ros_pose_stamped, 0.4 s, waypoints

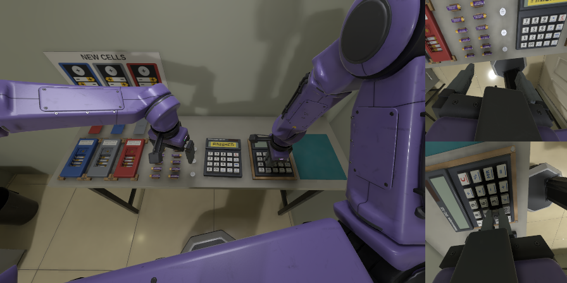R 377 -297 55, 0 -1 -100, -98 22 0, 15. L 408 45 182, 0 0 -100, -50 -87 0, 94. Base. Camera 120 -14 649, 55 -12 -83, -21 -98 0
right_pose: {position: {x: 0.3767, y: -0.2968, z: 0.0554}, orientation: {x: 0.626, y: -0.780, z: 0.001, w: 0.003}}
right_gripper: {position: 0.0147}
left_pose: {position: {x: 0.4079, y: 0.0447, z: 0.1817}, orientation: {x: 0.966, y: -0.259, z: -0.001, w: 0.001}}
left_gripper: {position: 0.0940}
base: {forward: 0.0000, left: 0.0000, turn_left: 0.000}

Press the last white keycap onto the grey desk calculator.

right_pose: {position: {x: 0.3762, y: -0.2957, z: 0.0520}, orientation: {x: 0.626, y: -0.779, z: 0.000, w: 0.002}}
right_gripper: {position: 0.0000}
left_pose: {position: {x: 0.4081, y: 0.0439, z: 0.1817}, orientation: {x: 0.966, y: -0.259, z: -0.001, w: 0.001}}
